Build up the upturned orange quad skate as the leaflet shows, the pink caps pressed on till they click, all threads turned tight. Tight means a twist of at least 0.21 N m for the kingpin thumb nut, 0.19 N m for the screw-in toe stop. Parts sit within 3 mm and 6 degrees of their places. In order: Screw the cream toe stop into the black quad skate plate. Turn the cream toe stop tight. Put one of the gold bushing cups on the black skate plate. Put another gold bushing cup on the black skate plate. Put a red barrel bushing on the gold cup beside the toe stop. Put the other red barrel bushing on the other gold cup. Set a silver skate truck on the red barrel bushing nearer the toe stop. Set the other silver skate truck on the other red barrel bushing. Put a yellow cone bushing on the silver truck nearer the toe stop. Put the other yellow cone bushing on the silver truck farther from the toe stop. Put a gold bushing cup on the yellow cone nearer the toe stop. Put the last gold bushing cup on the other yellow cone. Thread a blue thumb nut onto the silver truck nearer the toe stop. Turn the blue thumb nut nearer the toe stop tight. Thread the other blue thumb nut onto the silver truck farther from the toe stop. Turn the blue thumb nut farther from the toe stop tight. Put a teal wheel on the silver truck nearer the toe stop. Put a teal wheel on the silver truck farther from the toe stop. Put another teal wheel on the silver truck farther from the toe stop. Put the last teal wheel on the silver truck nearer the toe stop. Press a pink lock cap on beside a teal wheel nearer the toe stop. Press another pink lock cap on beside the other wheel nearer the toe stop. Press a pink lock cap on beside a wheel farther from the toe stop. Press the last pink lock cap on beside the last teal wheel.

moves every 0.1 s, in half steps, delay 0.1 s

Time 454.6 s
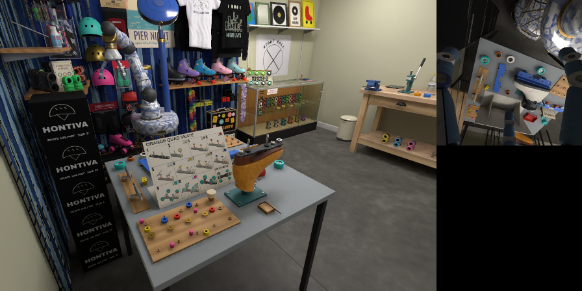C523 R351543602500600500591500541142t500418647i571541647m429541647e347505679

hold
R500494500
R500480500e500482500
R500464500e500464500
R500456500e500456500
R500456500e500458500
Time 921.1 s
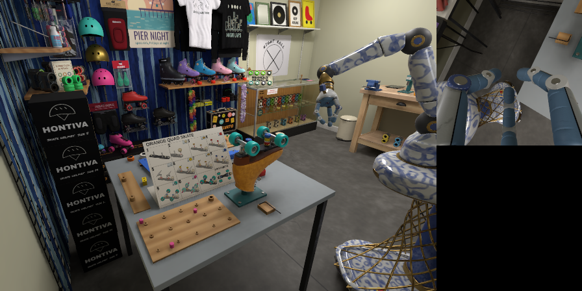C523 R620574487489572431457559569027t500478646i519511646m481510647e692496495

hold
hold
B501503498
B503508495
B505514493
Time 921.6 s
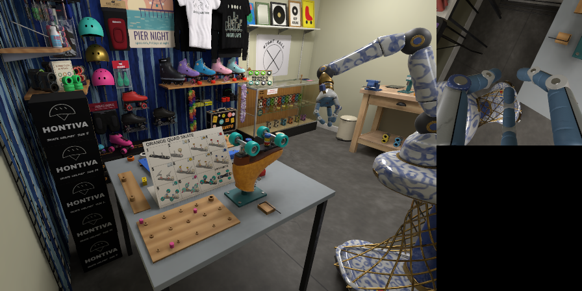C523 R620574487489572431457559569027t500478646i519511646m481510647e692496495

B506519490
B508523487
B510528484
B512533481
B514538478
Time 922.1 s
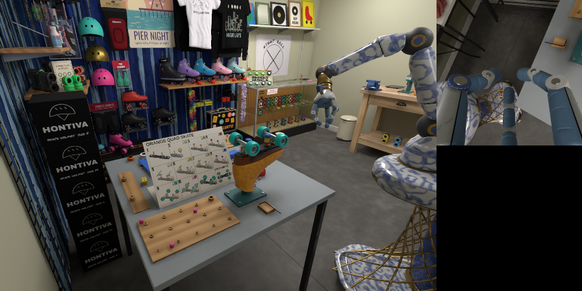C523 R614574482486572432461559571027t500478646i519511646m481510647e687496487

B516542476
B517546474
B518550472
B520554470
B521557468
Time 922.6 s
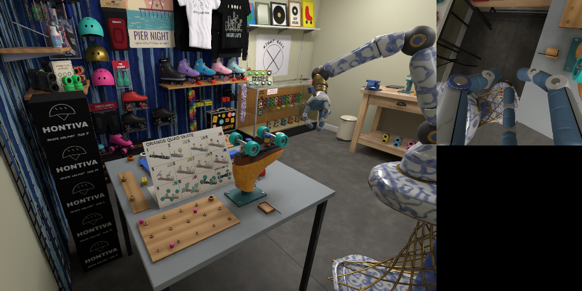C523 R600574472479572434468559574027t500478646i519511646m481510647e674496471

B522559466
B523561465
B525564463
B525566462
B525567462
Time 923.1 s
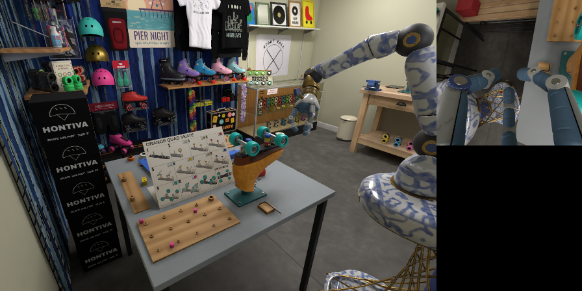C523 R581574460470572437478559578027t500478647i519511646m481510647e655496450

B526568461
B527569461
B526569461
B526569461
B526569461
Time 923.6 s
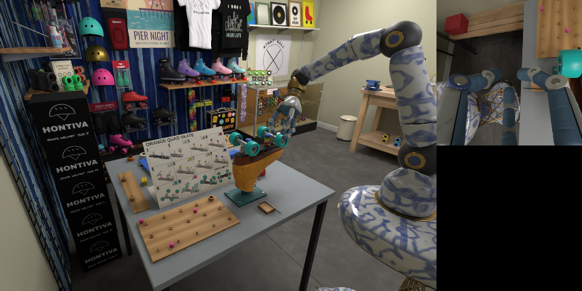C523 R558574450462572442490559580027t500478646i519511646m481510647e629496429

B526568461
B525565462
B525564463
B523562465
B522560466
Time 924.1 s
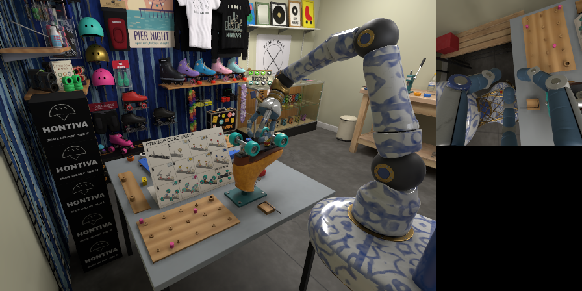C523 R535574445454572448502559581027t500478646i519511646m481510647e602496413

B521557468
B520554469
B519550472
B517546474
B515542476
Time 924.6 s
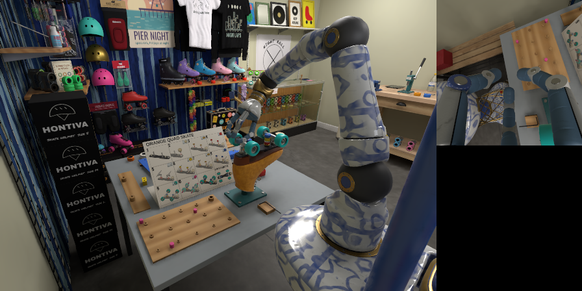C523 R515574442448572454511559580027t500478646i519511646m481510647e577496403

B514538478
B512533481
B510528484
B508523487
B507519490
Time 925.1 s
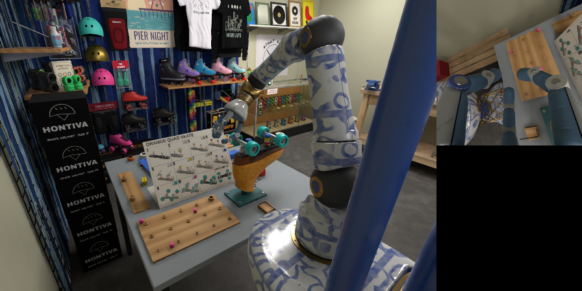C523 R503574442445572458517559579027t500478647i519511646m481510647e561496398

B505514493
B503508495
hold
hold
hold
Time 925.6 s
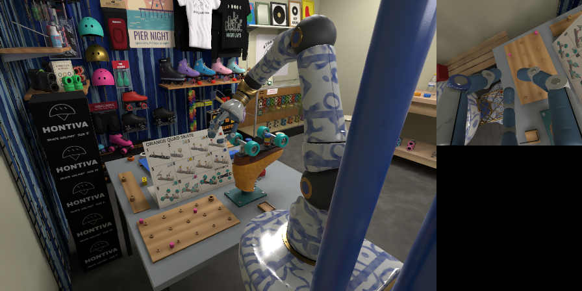C523 R499574442444572459518559579027t500478646i519511646m481510647e556496397

hold
R492516502502500498500
R482534505504500494500
R468558507510500488500
R456578509515500482500
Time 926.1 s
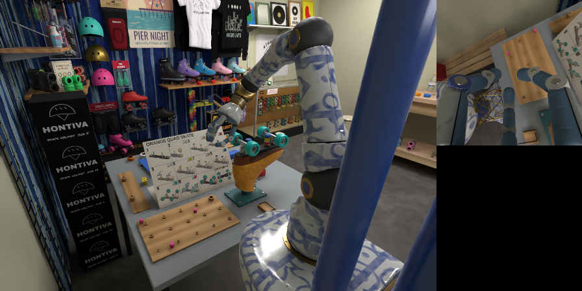C523 R497579443446575461520557580027t500478646i519511646m481510647e555497398

R448596510523498473500
R446606510531498465500
R448612508533500461500
R452616506535500459500
R458622505533500461500
